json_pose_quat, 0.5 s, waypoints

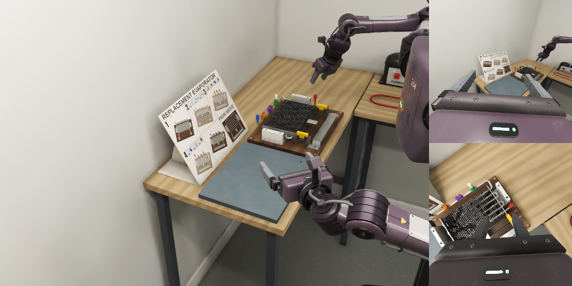R 334 -598 207, 29 -35 -89, -77 -64 0, 50. L 457 274 404, 44 -90 -7, -90 -44 -2, 110. Base. Camera 467 1141 1045, 15 -82 -56, -99 -15 -5
{"right": {"position": [0.334, -0.598, 0.207], "rotation": [0.101, 0.880, -0.413, 0.213], "gripper": 0.050}, "left": {"position": [0.457, 0.274, 0.404], "rotation": [0.356, 0.617, -0.394, 0.581], "gripper": 0.110}, "base": [0.000, 0.000, 0.000]}

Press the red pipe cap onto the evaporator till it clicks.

{"right": {"position": [0.333, -0.579, 0.207], "rotation": [0.101, 0.881, -0.411, 0.211]}, "left": {"position": [0.457, 0.273, 0.404]}}
